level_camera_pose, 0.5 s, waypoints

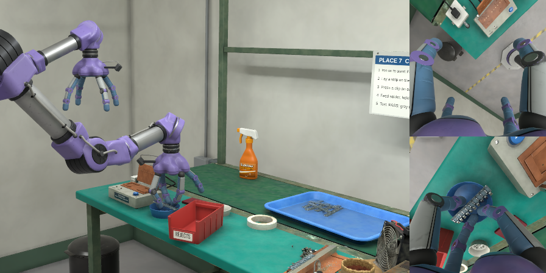R -114 572 1789, 0 100 0, 75 0 66, 170, tips 0 -49 179, 13 0 179, 0 140 161, -12 0 179. L -438 258 2026, 0 100 0, 66 0 -75, 195, tips 0 110 179, 110 0 179, 0 -110 179, -110 0 179. Camera 616, 0 19 98, 100 -1 0
R472643697500600500575500566170t500500500i500500500m500500500r500500500 L390564757500600500566500425195t500500500i500500500m500500500r500500500

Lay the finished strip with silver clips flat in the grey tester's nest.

R471643697500600500575500566164t500509500m500501500
